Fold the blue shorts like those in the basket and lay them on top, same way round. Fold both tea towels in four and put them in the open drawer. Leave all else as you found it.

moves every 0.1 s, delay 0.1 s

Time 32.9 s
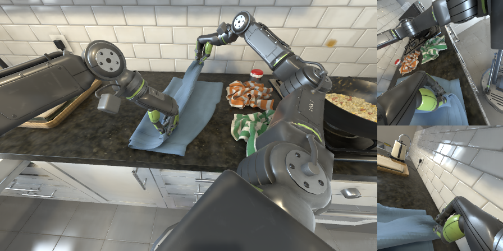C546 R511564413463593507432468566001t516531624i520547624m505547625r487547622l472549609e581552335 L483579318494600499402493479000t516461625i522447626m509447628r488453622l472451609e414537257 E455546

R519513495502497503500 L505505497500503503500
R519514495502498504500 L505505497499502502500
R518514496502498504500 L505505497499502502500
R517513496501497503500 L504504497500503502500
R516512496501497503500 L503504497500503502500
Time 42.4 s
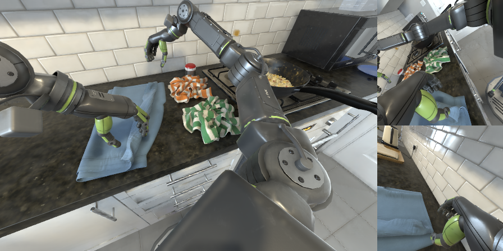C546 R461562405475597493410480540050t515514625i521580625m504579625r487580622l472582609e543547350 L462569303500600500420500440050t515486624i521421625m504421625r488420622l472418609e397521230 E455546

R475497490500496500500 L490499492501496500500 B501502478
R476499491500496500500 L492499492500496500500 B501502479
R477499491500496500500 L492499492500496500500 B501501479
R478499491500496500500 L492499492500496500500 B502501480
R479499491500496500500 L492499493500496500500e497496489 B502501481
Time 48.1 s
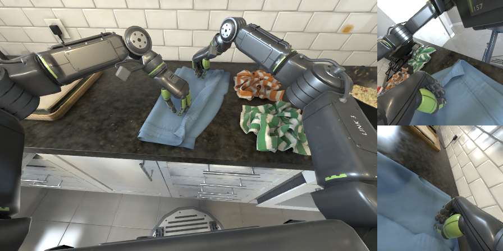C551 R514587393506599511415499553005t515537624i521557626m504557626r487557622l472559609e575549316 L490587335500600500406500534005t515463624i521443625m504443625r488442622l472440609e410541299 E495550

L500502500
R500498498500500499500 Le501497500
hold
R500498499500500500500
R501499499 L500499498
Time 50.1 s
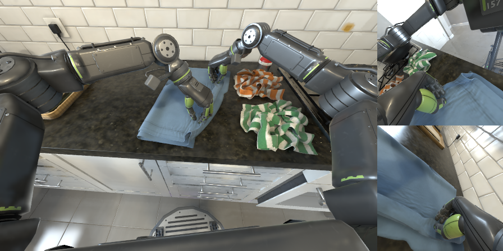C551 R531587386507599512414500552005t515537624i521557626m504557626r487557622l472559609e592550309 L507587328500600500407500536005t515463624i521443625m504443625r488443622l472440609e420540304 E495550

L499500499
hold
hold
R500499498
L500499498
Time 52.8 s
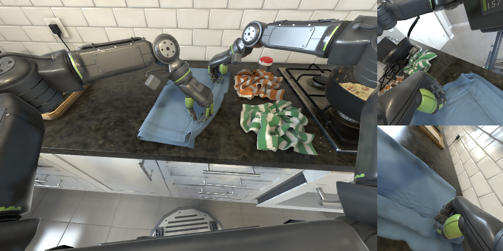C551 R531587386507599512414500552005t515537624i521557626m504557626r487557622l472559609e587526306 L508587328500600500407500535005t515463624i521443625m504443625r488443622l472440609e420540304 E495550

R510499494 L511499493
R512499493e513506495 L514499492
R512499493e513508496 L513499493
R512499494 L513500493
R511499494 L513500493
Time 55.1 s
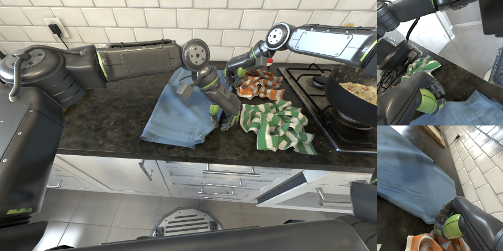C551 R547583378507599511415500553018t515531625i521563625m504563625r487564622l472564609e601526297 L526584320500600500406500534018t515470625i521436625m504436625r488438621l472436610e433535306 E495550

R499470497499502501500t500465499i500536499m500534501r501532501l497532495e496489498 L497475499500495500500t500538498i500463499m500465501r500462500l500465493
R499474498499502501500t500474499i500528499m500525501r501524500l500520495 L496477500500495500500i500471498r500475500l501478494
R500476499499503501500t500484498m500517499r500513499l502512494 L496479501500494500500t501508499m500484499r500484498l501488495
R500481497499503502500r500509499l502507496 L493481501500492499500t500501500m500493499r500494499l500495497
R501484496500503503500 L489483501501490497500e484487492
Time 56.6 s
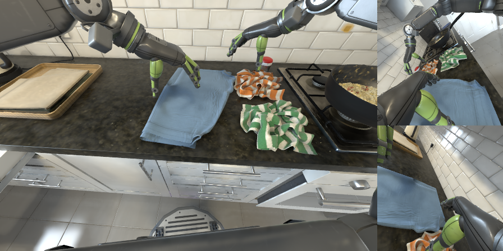C550 R549557369490599513431484571096t515487623i521606624m504606625r488607622l473602604e612521283 L486557331515599506406516471096t515512623i521394624m504394626r487393622l472398603e392525281 E495550

R500494489503506504500 L464499512503485495500
R500494488504507504500e512507488 L467499512504485496500e480504477
R500494488505507503500e512509489 L469499513504485496500e484502478
R501494489505507503500e510507489 L471499513504486496500
R500494490504507503500e508505490 L473499513503486496500
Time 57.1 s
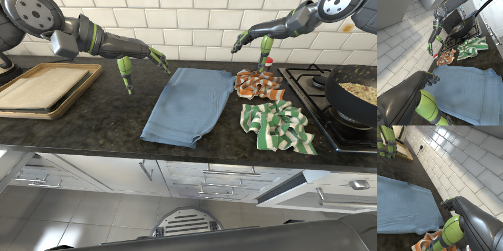C550 R549555364485597522442474578096t515487623i521606624m504606625r488607622l473602604e618524276 L468557339521596516420526446096t515512623i521394624m504394626r487393622l472397603e381528269 E495550

R500495490504507503500e507505491 L474499512503487497500
R500496491504506502500e507505491 L476500512503488497500
R500496491504506502500 L478500512503488497500
R499497491504505502500 L480499512503488497500
R500497491503505502500 L481499511503489497500
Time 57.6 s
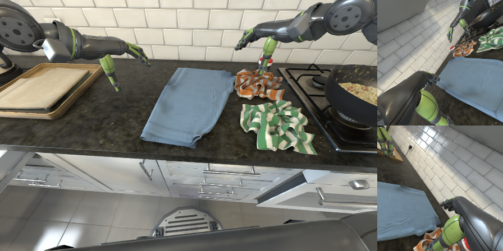C550 R549553360484594530453466582096t515487623i521606624m504606625r488607622l473602604e621526272 L456557346522594526435534432096t515512623i521394624m504394626r487393622l472397603e377530263 E495550

R500498491503505502500e505508495 L482499511503490497500
R500498492503505502500e506510496 L483499510503490497500
R500499493503505502500 L484499510503490497500
R500499493503504502500 L486499509503492498500
R500499495 L492500506502495499500
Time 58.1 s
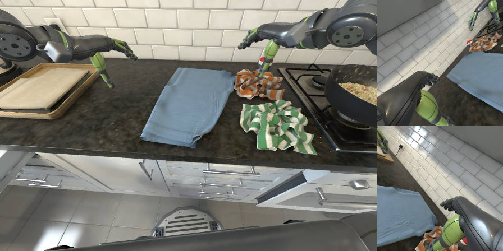C550 R549552357484591537463459583096t515487623i521606624m504606625r488607622l473602604e624530270 L446557352521591535452541422096t515512623i521394624m504394626r487393622l472397603e375532259 E495550

hold
L500499499
R500499499
hold
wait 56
B499500499
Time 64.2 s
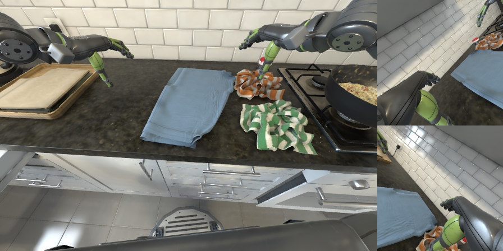C550 R549552356484591539464458583096t515487623i521606624m504606625r488607622l473602604e624531269 L444557354521590537456543421096t515512623i521394624m504394626r487393622l472397603e374532259 E495550

B493502496
B481504491
L500497496500500500500 B468507485
B457510480
B449513476
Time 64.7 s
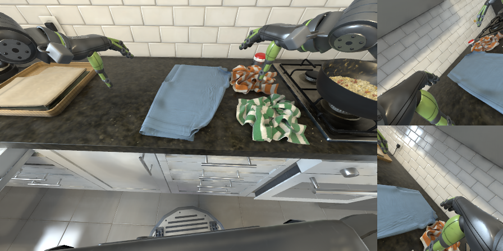C551 R549552354484591538464458583096t515487623i521606624m504606625r488607622l473602604e624531270 L444557353521591537456542421096t515512623i521394624m504394626r487393622l472397603e374532258 E495550

L498499498 B444514473
B441515471
B439515470
B442515472
B446514474
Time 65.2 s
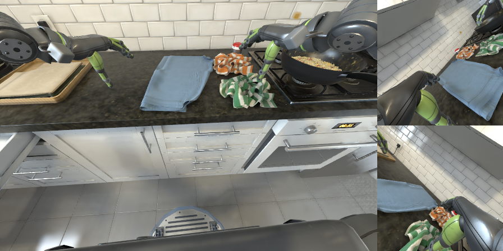C550 R549552356484591539464458583096t515487623i521606624m504606625r488607622l473602604e624531274 L444557354521591537456542421096t515512623i521394624m504394626r487393622l472397603e374532261 E495550

B454511478
B463509482
B474506487
B487503493
hold
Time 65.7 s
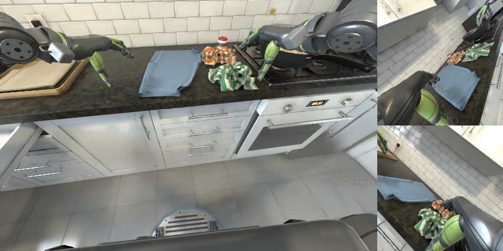C550 R549551356484590539464457583096t515487623i521606624m504606625r488607622l473602604e624531272 L444557355521590537456543421096t515512623i521394624m504394626r487393622l472397603e375532261 E495550

hold
hold
hold
hold
hold
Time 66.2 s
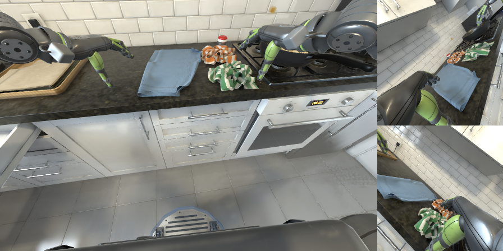C551 R549552356484591539464458583096t515487623i521606624m504606625r488607622l473602604e624531268 L444557354521591537456542421096t515512623i521394624m504394626r487393622l472397603e375532259 E495550

hold
hold
hold
hold
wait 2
E504493
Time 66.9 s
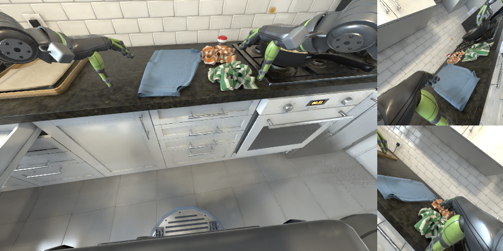C550 R549552356484591539464458583096t515487623i521606624m504606625r488607622l473602604e624531269 L444557354521591537456542421096t515512623i521394624m504394626r487393622l472397603e375532259 E495550

E512477
E520461
E520459
hold
hold
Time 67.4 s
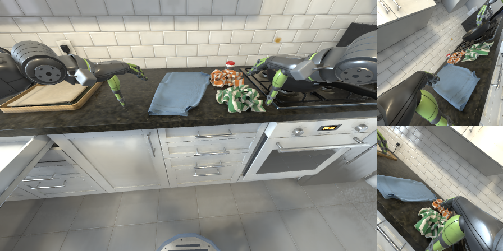C541 R559555350487591540471458586096t515487623i521606624m504606625r488607622l473602604e627534257 L454560357523591535450542425096t515512623i521394624m504394626r487393622l472397603e377535268 E499541

hold
hold
hold
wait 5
R489501502499499500500 L499502499499499501500
R478504505498498499500 L499505500498498501500
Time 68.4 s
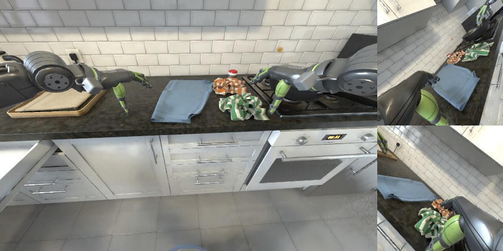C540 R559556350487591540472458586096t515487623i521606624m504606625r488607622l473602604e627534256 L455561357524591535449542425096t515512623i521394624m504394626r487393622l472397603e377536269 E500540

R472505507497498498500 L499507501497497501500
R471506507497498499500 L498509501497497502500
R469508507496498499500e481482523 L499509500497497502500
R467510508496497499500e478482525 L499510500497496502500
R465512508496497499500e476485526 L499511501496496503500
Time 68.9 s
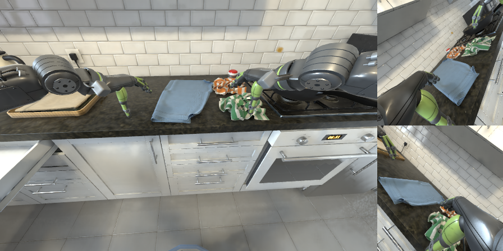C540 R544560354488594533467465588096t515487623i521606624m504606625r488607622l473602604e619526267 L454566358519593531453536420096t515512623i521394624m504394626r487393622l472397603e379535270 E500540

R464514508496497499500 L500512502496496503500
R463514509496497498500 L501513502496496502500
R463516509496497498500 L500513502495496502500
R464517508495497498500e469494526 L501513503495498503500
R465517507495497498500e468495525 L502513503495499503500
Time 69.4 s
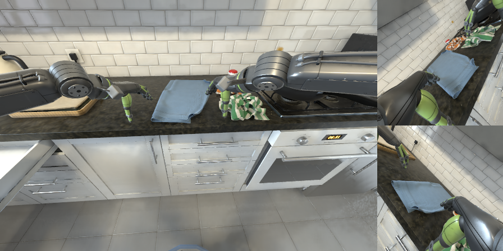C540 R524569359490596524461474588096t515487623i521606624m504606625r488607622l473602604e605520283 L454573359512596524457527414096t515512623i521394624m504394626r487393622l472397603e381534273 E500540

R468518507495497498500e469498523 L504513503495500503500
R471518507495497498500e471503522 L506512504495501503500
R475518505495498498500e474505519 L508511504495501503500
R477516504496498498500 L508510504495501503500
R479516504496498498500 L508509503496502502500
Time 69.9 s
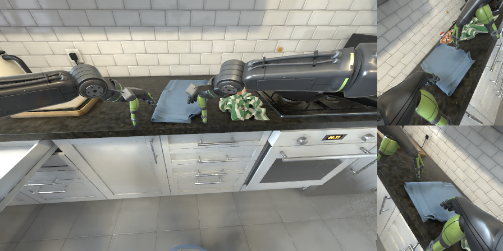C541 R507579362493599514455485588096t515487623i521606624m504606625r488607622l473602604e588519295 L457581361507599514455515412096t515512623i521394624m504394626r487393622l472397603e386533279 E500540

R482515504496498498500 L508508503497501502500
R489508502 L505505501498500501500
hold
R501498498
hold
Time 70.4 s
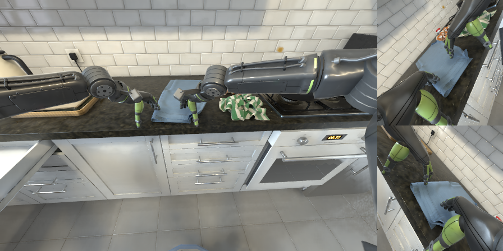C541 R501585363495599509453490588096t515487623i521606624m504606625r488607622l473602604e580522300 L459585362505599509454510412096t515512623i521394624m504394626r487393622l472397603e389533283 E500540

hold
hold
R502500500 L501498500
L501498500
R502499499
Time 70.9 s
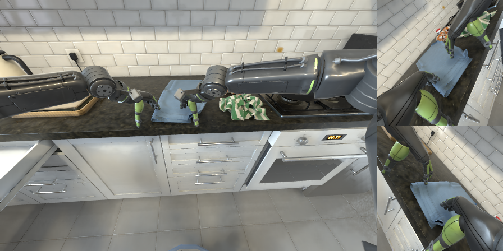C541 R501585364495599509453490588096t515487623i521606624m504606625r488607622l473602604e580522300 L459584362505599509454511412096t515512623i521394624m504394626r487393622l472397603e390533283 E500540

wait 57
L501499499
R501502498 L502502500
R501505497 L502505500500500501500
R501507496499500500500 L502507500499500501500
R501508496 L503508500e504499504
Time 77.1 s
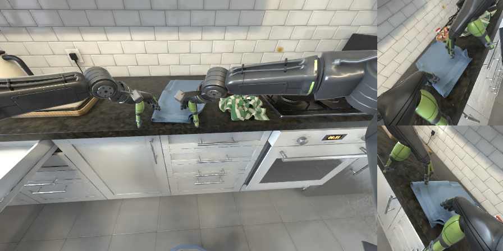C541 R501586363495599509453490588096t515487623i521606624m504606625r488607622l473602604e580523300 L459586363505599509454510412096t515512623i521394624m504394626r487393622l472397603e390533284 E500540

R501509495499500499500 L503509500
R501510494 L503509500499500501500
R500510494499500500500 L502510500
R501509495499500500500 L502508500
R501507496e497500501 L502507500499500500500
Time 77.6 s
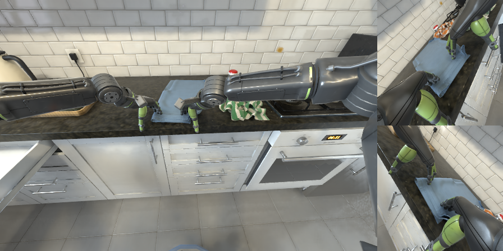C541 R501592361496600507453492588096t515487623i521606624m504606625r488607622l473602604e580524301 L460591363504600507454508412096t515512623i521394624m504394626r487393622l472397603e391534286 E500540

R501505497499500499500 L502506499
R500502497 L502503499
hold
L501502499
Ri500498501m501498500
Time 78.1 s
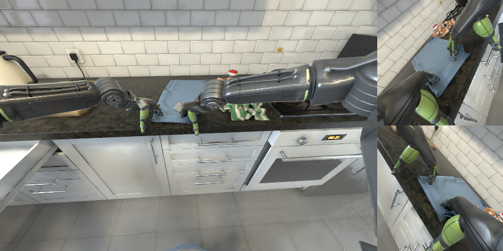C540 R501594360497600506453493588096t515487623i521607624m504608625r488607622l473602604e580524301 L460593364504600507454508412096t515512623i521394624m504394625r488393622l472397603e392535287 E500540

L501502499499500501500
hold
Ri500498501m500498501 Lr500499500
Lm500499500
Rm500497501
hold
Lr500501500
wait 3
Li501501500
Rm501497500
Ri501498501 Li500502500r500501500
Li500503501
Rm501497501 Li500504501
Li500506502
Li500506502
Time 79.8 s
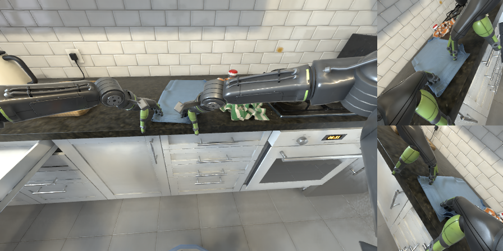C540 R501594360497600507453493588096t515487623i522605624m505606625r488607622l473602604e580524301 L461593364504600507454508412096t515512623i521397625m504394625r488393621l472397603e392535287 E500540

Li500507502
Ri500498500 L500502498i500507502
Rm500498500 Li500507502
Ri499499500m500498501
Ri499501500 Li499507501
Ri499502499
Ri500503499m500499500 Li499505501
Li500505501
hold
Ri500502499m500498500 Li500506501
